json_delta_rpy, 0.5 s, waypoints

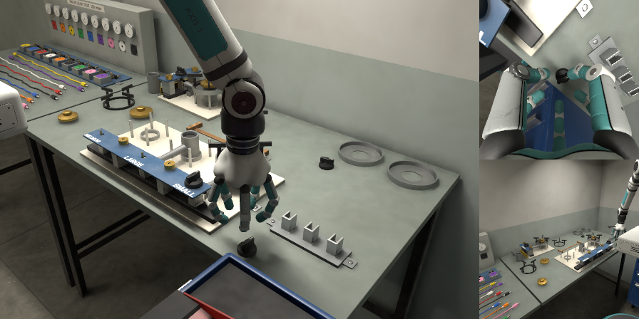R 410 -381 75, 0 1 -100, -13 -99 -1, 56, tips 0 -36 146, 34 -11 146, 21 29 146, -21 29 147, -34 -11 146. Base. Camera -88 -809 589, 65 56 -51, 66 -75 0

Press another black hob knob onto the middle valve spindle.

{"arm": {"position": {"x": -1.7, "y": -17.2, "z": -34.5}, "rotation": {"roll": -0.4, "pitch": 0.3, "yaw": 1.5}, "thumb": {"thumb_x": 0.0, "thumb_y": -0.1, "thumb_z": 0.0}, "index": {"index_x": 0.1, "index_y": -0.1, "index_z": 0.0}, "middle": {"middle_x": 0.1, "middle_y": 0.0, "middle_z": -0.1}, "ring": {"ring_x": 0.0, "ring_y": 0.1, "ring_z": -0.1}, "little": {"little_x": -0.1, "little_y": -0.1, "little_z": 0.0}}}
